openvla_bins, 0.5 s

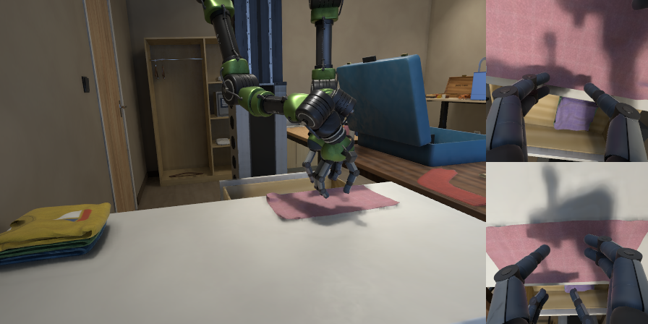R 255 76 851, 3 96 29, -96 10 -24, 52, tips 0 -35 145, 12 34 146, -12 34 147. L 253 46 976, 8 99 14, -95 11 -29, 52, tips 0 35 145, 12 -34 147, -12 -34 147. Base. Camera 1149, -4 -97 -24

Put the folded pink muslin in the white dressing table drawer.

134 130 130 129 129 129 105 128 128 128 128 128 128 128 128 128 124 131 127 129 126 128 105 128 128 128 128 128 128 128 128 128 128 128 128
